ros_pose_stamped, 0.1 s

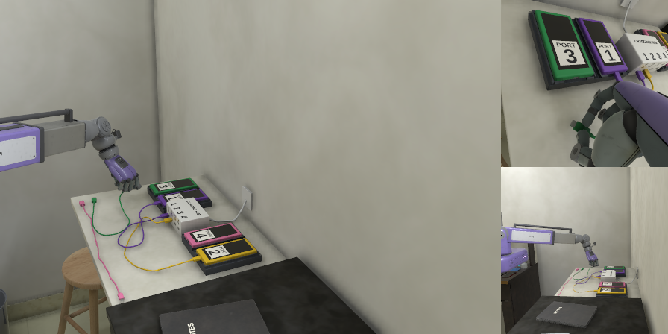R 591 382 30, -8 23 -97, 63 -74 -23, 0, tips 18 38 105, 21 58 103, 7 32 70, -8 29 64, -17 31 56. Base. Camera 263 -1152 781, 42 82 -39, 89 -45 3
pose: {position: {x: 0.5906, y: 0.3824, z: 0.0299}, orientation: {x: -0.932, y: -0.340, z: -0.004, w: 0.125}}
gripper: {position: 0.0000}
thumb: {thumb_x: 0.0182, thumb_y: 0.0376, thumb_z: 0.1047}
index: {index_x: 0.0211, index_y: 0.0575, index_z: 0.1029}
middle: {middle_x: 0.0066, middle_y: 0.0322, middle_z: 0.0698}
ring: {ring_x: -0.0078, ring_y: 0.0289, ring_z: 0.0644}
little: {little_x: -0.0168, little_y: 0.0311, little_z: 0.0565}
base: {forward: 0.0000, left: 0.0000, turn_left: 0.000}

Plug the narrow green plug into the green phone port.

pose: {position: {x: 0.5962, y: 0.3833, z: 0.0309}, orientation: {x: -0.956, y: -0.257, z: -0.024, w: 0.143}}
thumb: {thumb_x: 0.0190, thumb_y: 0.0473, thumb_z: 0.0984}
index: {index_x: 0.0212, index_y: 0.0503, index_z: 0.0987}
middle: {middle_x: 0.0066, middle_y: 0.0324, middle_z: 0.0704}
ring: {ring_x: -0.0081, ring_y: 0.0291, ring_z: 0.0633}
little: {little_x: -0.0163, little_y: 0.0312, little_z: 0.0573}
base: {forward: 0.0001, left: 0.0000, turn_left: 0.000}
